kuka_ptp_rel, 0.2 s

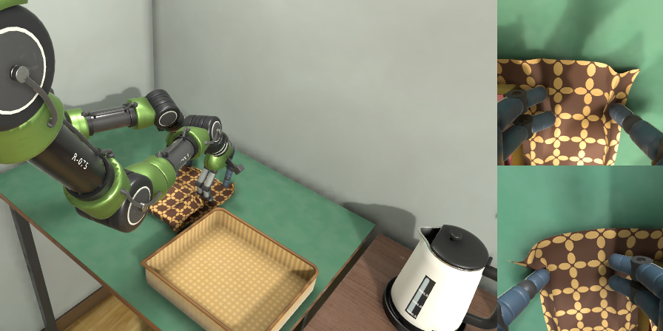R joints -17 26 62 -14 -50 -158, 664 -64 16, 0 0 -100, -100 -1 0, 59, tips 0 -41 145, 12 36 143, -12 36 142. L joints -16 25 63 -14 -51 -158, 661 75 16, -1 0 -100, 100 2 -1, 58, tips 0 39 145, 12 -42 146, -12 -31 140. Torso joints 693. Base. Camera -72 -659 806, 67 45 -59, 62 -78 10

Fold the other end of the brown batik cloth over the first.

R: PTP_REL {A1 0.01, A2 0.03, A3 -0.06, A4 0.00, A5 0.02, A6 0.00}
R: GRIP(69.9)
R: SET_thumb({thumb_x 0.0, thumb_y -4.7, thumb_z -1.5})
R: SET_index({index_x 0.0, index_y 5.4, index_z 2.8})
R: SET_middle({middle_x 0.0, middle_y 6.8, middle_z 3.6})
L: PTP_REL {A1 0.00, A2 0.03, A3 -0.06, A4 0.00, A5 0.02, A6 0.00}
L: GRIP(60.2)
L: SET_thumb({thumb_x 0.0, thumb_y 2.5, thumb_z -0.4})
L: SET_index({index_x 0.0, index_y -1.2, index_z -0.4})
L: SET_middle({middle_x 0.0, middle_y -1.5, middle_z -0.4})
